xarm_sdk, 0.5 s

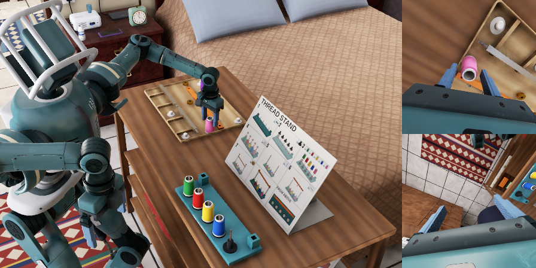R 414 -290 369, 0 0 -100, 0 100 0, 110. L 274 596 60, 0 1 -100, -94 35 0, 54. Base. Camera 953 -899 1220, -35 72 -60, 90 43 0
right.set_servo_cartesian([414.4, -290.2, 369.4, -180.0, 0.0, 180.0])
right.set_gripper_position(850)
left.set_servo_cartesian([273.7, 596.0, 60.1, 179.8, 0.2, -110.3])
left.set_gripper_position(420)
base.move(0.0, 0.0, 0.0)

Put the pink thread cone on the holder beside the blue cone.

right.set_servo_cartesian([414.3, -290.5, 369.1, -180.0, 0.0, 180.0])
left.set_servo_cartesian([273.6, 595.9, 53.6, 179.9, 0.3, -110.3])
left.set_gripper_position(242)
